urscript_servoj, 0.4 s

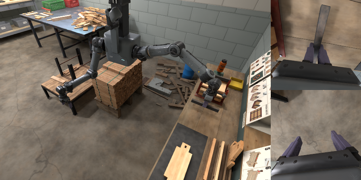R joints 20 4 12 76 1 -96 -13, 536 -360 604, 0 0 -100, 0 100 0, 94. L joints -22 124 -63 60 -4 61 6, 197 862 904, -1 0 -100, 100 -9 -1, 18. Torso joints 270. Base. Camera 1152 719 1746, -67 -33 -66, -45 89 2
servoj([0.3442, 0.0754, 0.2055, 1.3235, 0.0092, -1.6755, -0.2275]) # right
rq_move(0) # right
servoj([-0.3816, 2.1614, -1.0911, 1.0488, -0.0669, 1.0656, 0.1100]) # left
rq_move(207) # left
set_torso([0.270])
set_base([0.000, 0.000, 0.0000])

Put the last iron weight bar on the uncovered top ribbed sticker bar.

servoj([0.3437, 0.0741, 0.2033, 1.3225, 0.0099, -1.6739, -0.2259]) # right
servoj([-0.2196, 2.2502, -1.2733, 1.0266, -0.0603, 1.2022, 0.0372]) # left
rq_move(255) # left
